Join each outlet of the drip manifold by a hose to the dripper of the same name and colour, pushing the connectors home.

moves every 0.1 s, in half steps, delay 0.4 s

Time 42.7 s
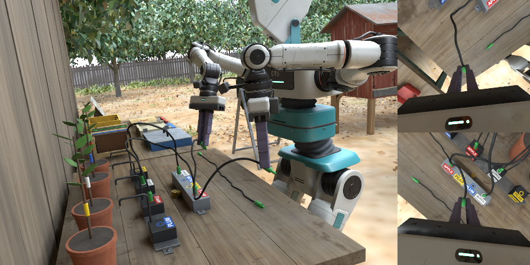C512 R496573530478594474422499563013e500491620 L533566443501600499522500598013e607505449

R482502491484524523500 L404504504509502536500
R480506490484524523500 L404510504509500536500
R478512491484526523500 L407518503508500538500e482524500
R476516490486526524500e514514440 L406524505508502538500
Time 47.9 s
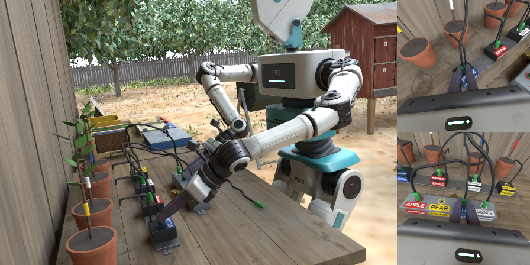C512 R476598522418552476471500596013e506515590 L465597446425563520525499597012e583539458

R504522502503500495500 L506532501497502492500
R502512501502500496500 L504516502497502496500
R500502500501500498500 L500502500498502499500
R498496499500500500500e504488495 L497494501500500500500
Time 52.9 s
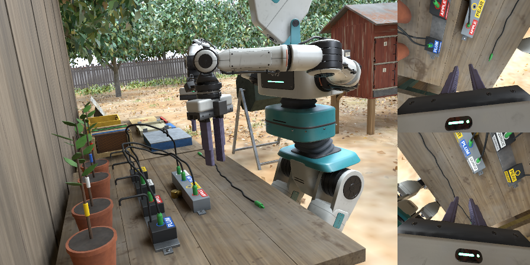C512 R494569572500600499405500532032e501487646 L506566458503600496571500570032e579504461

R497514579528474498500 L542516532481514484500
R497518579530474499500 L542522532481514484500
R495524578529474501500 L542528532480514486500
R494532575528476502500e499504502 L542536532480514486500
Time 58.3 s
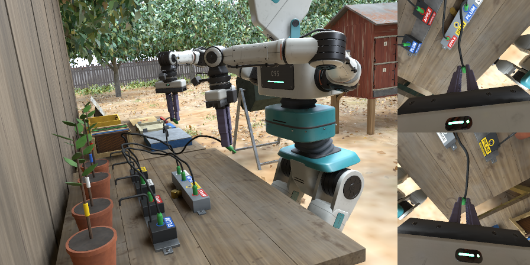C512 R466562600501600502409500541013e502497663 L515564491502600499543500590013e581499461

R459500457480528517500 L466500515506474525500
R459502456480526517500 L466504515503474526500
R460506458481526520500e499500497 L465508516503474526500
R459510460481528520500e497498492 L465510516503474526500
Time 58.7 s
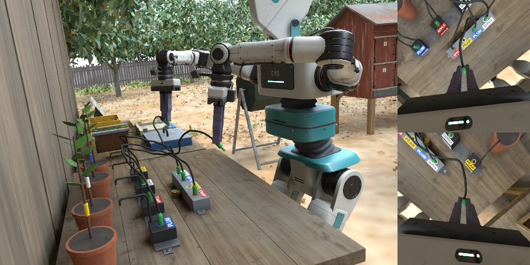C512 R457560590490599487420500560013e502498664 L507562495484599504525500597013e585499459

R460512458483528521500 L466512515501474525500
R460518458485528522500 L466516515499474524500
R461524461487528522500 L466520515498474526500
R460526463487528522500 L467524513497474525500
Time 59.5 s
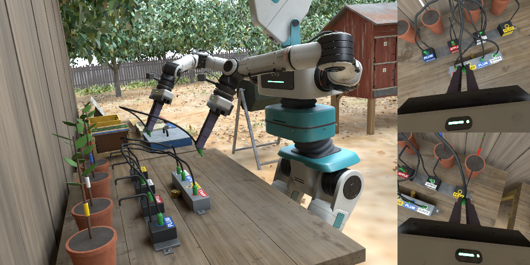C512 R439565572454585475452499587013e500499659 L492567501448585492485500599013e585501458

R472558475493528523500e482534429 L475552510493474523500
R479558479495522520500e485542439 L481550506493478519500
R486556488497516516500e490542453 L489546504493486514500
R494542495 L496536503496492507500
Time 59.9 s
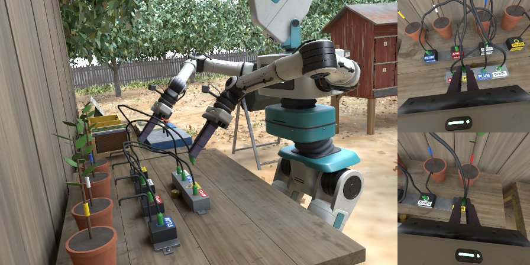C512 R432574564435574481471500596013e496503649 L485575504436573477466501594013e576504463

R499530497499502502500 L499526502
R498518499 L500514500500500500500
R499510502 L500508500
hold
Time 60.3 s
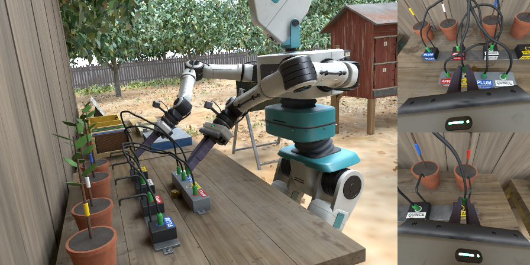C512 R428587560424563489486500599013e493511635 L482586506432564464454500589013e565513470

hold
R500500500 L500500500
hold
hold
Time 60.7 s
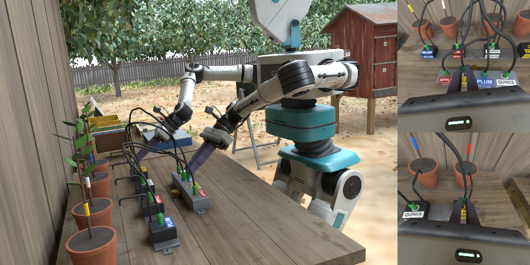C512 R427590560423563489486500599013e492514633 L482589505432563464453500588013e564516471

hold
hold
R501508498 L500510500
R502516496 L500518500
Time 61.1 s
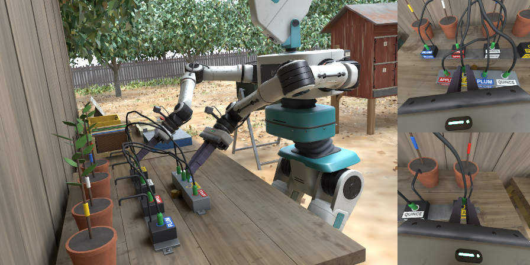C512 R427591560424564489486500599013e492514634 L482589505432563464453500588013e564516471

R501518498 L502520501
R500516500 L502516501
R502516501 L500514500
R502518501501500498500 L500516500501500498500
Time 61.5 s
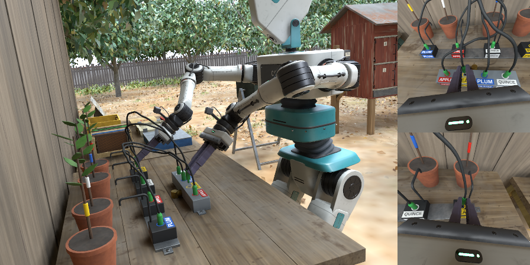C512 R428592560424564489486500599013e492515633 L482590505432563464453500588013e563517471

R500520500 L503518499502500496500
R502528501502500496500 L503522499
R503534504504500493500 L503528499501500494500
R505540504503500490500 L503530499502500492500
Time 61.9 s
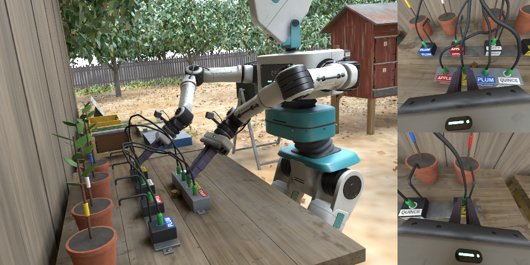C512 R428595560423563489486500599013e492517633 L482594506432563464453500588013e563519471

L504528500
hold
hold
R506544505503500488500 L505534498503500488500e499502502
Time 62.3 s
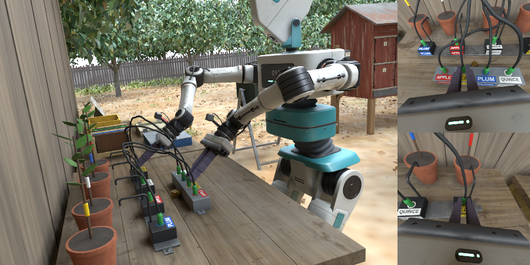C512 R428596560423563490486499599012e492518632 L482595506432563464453500588013e563521471

R506554505504500487500e501510494 L507542499504500487500e495506502
R508560506505500485500e500510491 L507548499504500487500e498508504
R508564506e500512491 L507552499505500485500
R509566509503498484500 L507548499
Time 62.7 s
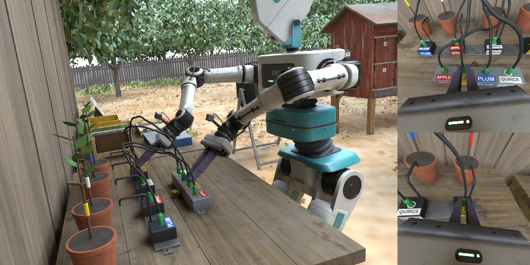C512 R428597560423563490486500599012e492519632 L482595506431563464453500588013e562521472

R509566509504498482500 L509546500
R512560508 L509548500
L511548501
hold
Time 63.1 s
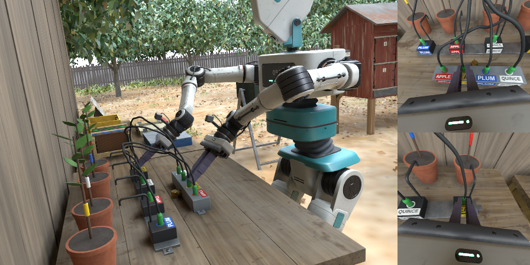C512 R428598560423563490486499599012e492519630 L482597506432564464453500588013e562521472

hold
R509544504503500488500 L506534501505500489500
R505530503502500492500 L504522500503500495500
R504516502500502496500 L502512501501500498500
R500504500499502497500 L500502500501500498500
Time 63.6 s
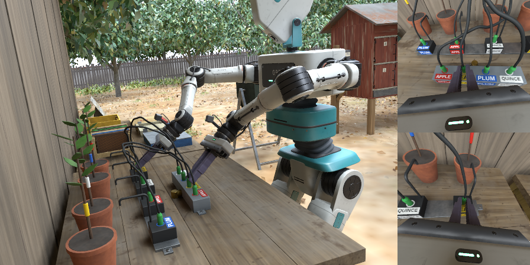C512 R428598560423563489486499599012e492519631 L482597506432564464453500588013e562521472

R500496500500500500500 L498496499500500500500
R499492497499500502500 L498492499
R499490497 L498490499501500503500
hold
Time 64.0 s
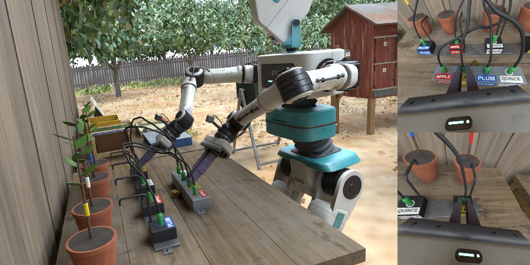C512 R428598560423563489486500599012e492519632 L482597506431563463453500588013e562521472

hold
R502498501500500500500 L502498501500500500500
hold
R502498501499500502500
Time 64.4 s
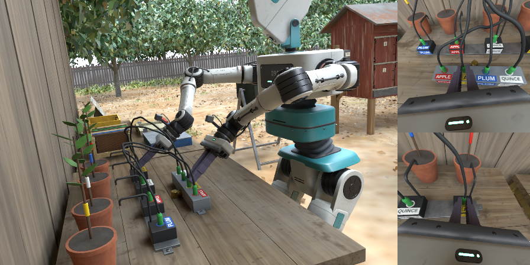C512 R428598560423563490486500599012e492519632 L482597505432564464453500588013e563521472

hold
R502498501500500500500 L502498501500500500500
hold
hold
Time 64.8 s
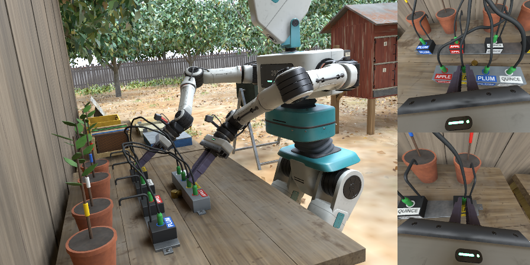C512 R428598560424564490486500599012e492519632 L482597505433565464453500588013e563521471

hold
R502498501500500500514 L502498501500500500513
hold
hold
L502498501499500502500
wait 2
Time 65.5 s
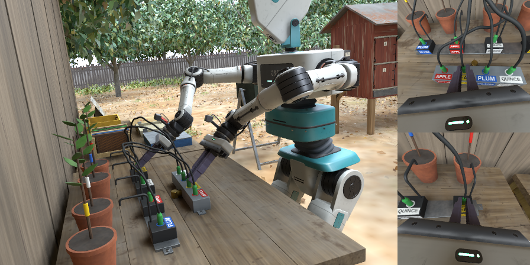C512 R428598560424564490486500599012e492519632 L482597505433565464453500588013e563521471

R502500501 L504500502
R514484503499500502500 L514484507499500502500
R530464506498500499500 L526464511500500500500
R544448515501500489500 L543446512504500491500
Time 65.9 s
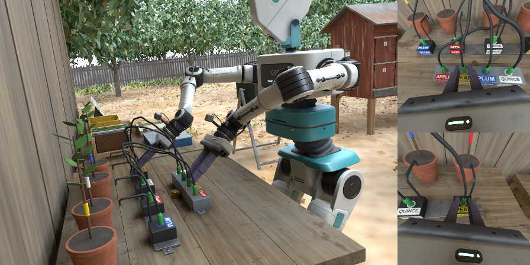C512 R428597560424564490486500599026e492518632 L482596505432564464453500588026e563521471

R550438525503500479500 L556438509509500482500
R549432531503500475500e514440545 L559432502511500477500e537438474
R545428535504500473534 L558430495512498475534e544438475
R539426539504500473500 L554426491511500477500e551444474
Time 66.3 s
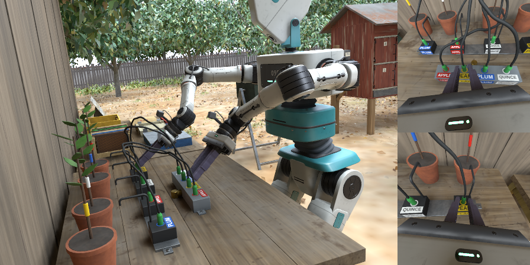C512 R431594561424564489486501599026e492516634 L485592507432564464453500588026e564519470

R533430541505500476500 L551428487510500480500
R526436537503500481500 L545436486508500484500
R522448533502500487500 L537448485506500487500
R514462527502502492500 L525460485504500491500
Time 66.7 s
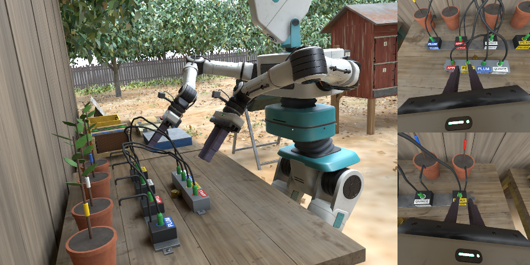C512 R441579567435576491486501599026e495504644 L497578508443576470453500588026e572507465

R507472517501502494500 L516472490503498495500
R503486508502500496500 L507488495
L503498499
L500500500
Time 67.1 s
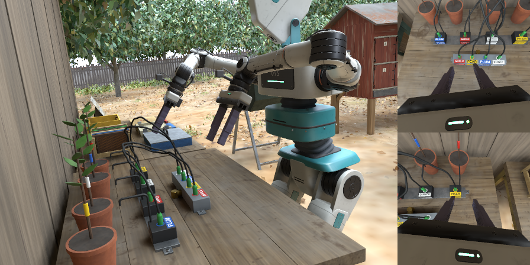C512 R447565575446584492486501599060e499498654 L507564505452584475454500589060e582499460

hold
hold
hold
hold
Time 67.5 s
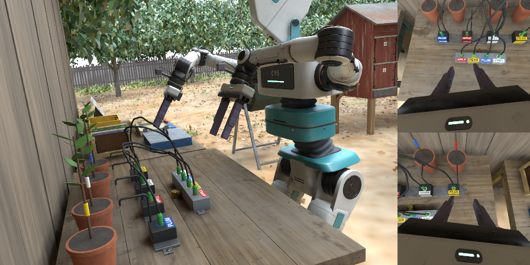C512 R449561578449586493486500599060e500496656 L509560503454585476453500588060e585498459

hold
hold
hold
hold
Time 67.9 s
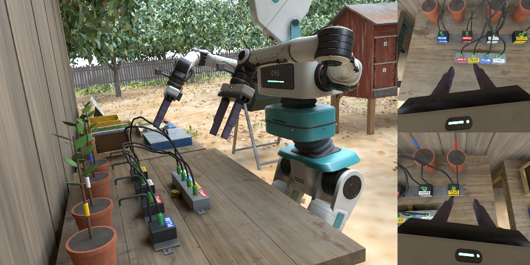C512 R448561578449586493486500599060e500496655 L509560503454585476453500588060e585497459

hold
hold
hold
hold
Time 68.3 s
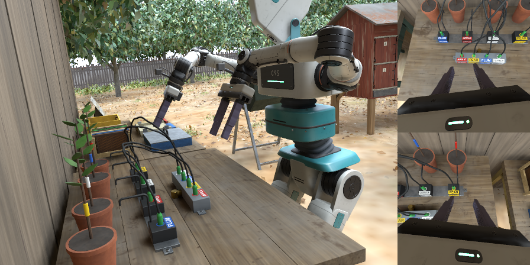C512 R448561578449586493486500599060e500496655 L509560503454585476453500588060e585497459

done
